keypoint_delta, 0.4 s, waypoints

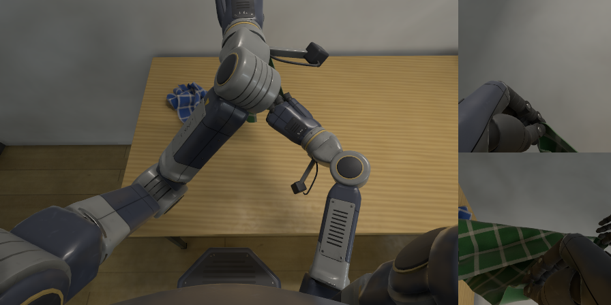R 120 449 382, -2 49 87, -85 -46 24, 0, tips 14 40 125, 22 48 125, 3 49 126, -13 49 122, -27 49 110. L 35 248 461, 1 61 79, 6 79 -61, 0, tips 19 -49 123, 22 -57 127, 5 -41 121, -12 -47 121, -27 -48 109. Base. Head 0 60. Camera 1479, 0 87 50, 100 0 0

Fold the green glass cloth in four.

R536485488461505496463500493t506540477i496479488m503487493r502493496l500500500 L484497499522501498524501498t502468480i496528487m500504497r500500500l500499500 B500500500 E500500
